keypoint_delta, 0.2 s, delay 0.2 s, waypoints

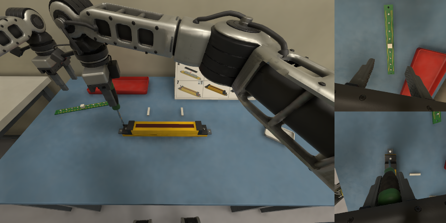R -170 273 294, 0 100 0, -21 0 98, 29. L -401 314 437, 0 100 0, 0 0 100, 63. Base. Head -2 49. Camera 466, 0 75 66, 100 0 0

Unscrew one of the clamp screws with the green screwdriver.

R501515504497500509503500491 L500500500500500500501500500 B500500500 E498499
